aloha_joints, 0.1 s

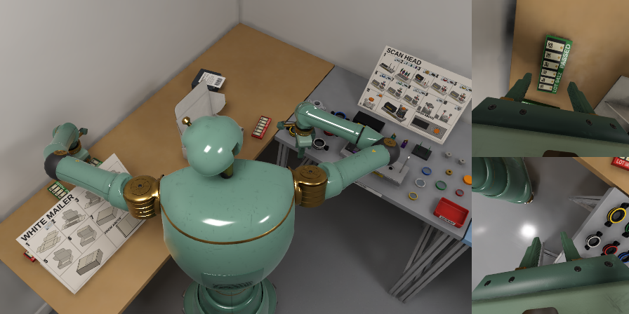R joints 76 69 -77 126 118 -110 1, 363 -301 1043, -1 0 -100, 100 0 -1, 40. L joints 89 65 -119 60 126 -71 -26, 444 582 917, -1 0 -100, -59 -81 0, 72. Torso joints 410. Base. Camera -571 27 2301, 59 -5 -81, -8 -100 0
[1.547, 1.131, -2.077, 1.039, 2.199, -1.237, -0.450, 0.66, 1.319, 1.204, -1.344, 2.192, 2.063, -1.926, 0.024, 0.36, 0.410, 0.000, 0.000, 0.000]

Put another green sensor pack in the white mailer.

[1.447, 1.080, -2.054, 0.957, 2.218, -1.163, -0.508, 0.66, 1.319, 1.205, -1.343, 2.193, 2.063, -1.926, 0.024, 0.36, 0.410, 0.000, 0.000, 0.000]
